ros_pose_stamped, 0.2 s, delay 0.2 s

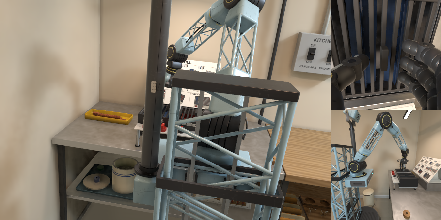R 626 279 181, 1 20 -98, 1 98 20, 50, tips 0 -40 177, 30 33 178, 0 33 178, -30 33 178. Base. Camera -841 68 671, 94 12 -33, 16 -98 8
pose: {position: {x: 0.6263, y: 0.2790, z: 0.1809}, orientation: {x: 0.004, y: 0.995, z: 0.101, w: 0.004}}
gripper: {position: 0.0503}
thumb: {thumb_x: 0.0000, thumb_y: -0.0402, thumb_z: 0.1769}
index: {index_x: 0.0303, index_y: 0.0335, index_z: 0.1782}
middle: {middle_x: 0.0000, middle_y: 0.0334, middle_z: 0.1781}
ring: {ring_x: -0.0303, ring_y: 0.0334, ring_z: 0.1779}
base: {forward: 0.0000, left: 0.0000, turn_left: 0.000}

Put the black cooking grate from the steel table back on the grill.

pose: {position: {x: 0.6077, y: 0.2794, z: 0.2680}, orientation: {x: 0.000, y: 0.998, z: 0.057, w: 0.004}}
gripper: {position: 0.0462}
thumb: {thumb_x: 0.0000, thumb_y: -0.0358, thumb_z: 0.1764}
index: {index_x: 0.0303, index_y: 0.0331, index_z: 0.1781}
middle: {middle_x: 0.0000, middle_y: 0.0338, middle_z: 0.1781}
ring: {ring_x: -0.0303, ring_y: 0.0333, ring_z: 0.1780}
